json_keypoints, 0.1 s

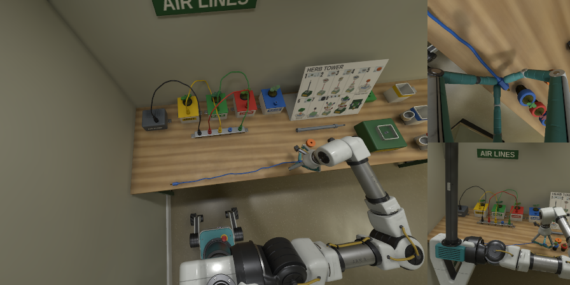R 457 -476 18, 10 -9 -99, 31 -94 11, 10, tips 0 -9 165, 13 10 168, -9 1 164. Base. Camera 312 -16 849, 36 -4 -93, -12 -99 -1
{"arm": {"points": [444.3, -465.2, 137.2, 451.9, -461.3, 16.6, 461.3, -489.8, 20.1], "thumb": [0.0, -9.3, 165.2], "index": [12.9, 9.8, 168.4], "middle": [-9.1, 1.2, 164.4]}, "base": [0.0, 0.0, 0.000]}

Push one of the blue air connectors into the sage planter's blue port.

{"arm": {"points": [455.9, -468.2, 173.4, 480.0, -457.6, 55.9, 483.0, -477.4, 56.4], "thumb": [0.0, -3.1, 162.1], "index": [-0.6, 0.0, 160.7], "middle": [0.9, 0.2, 161.4]}}
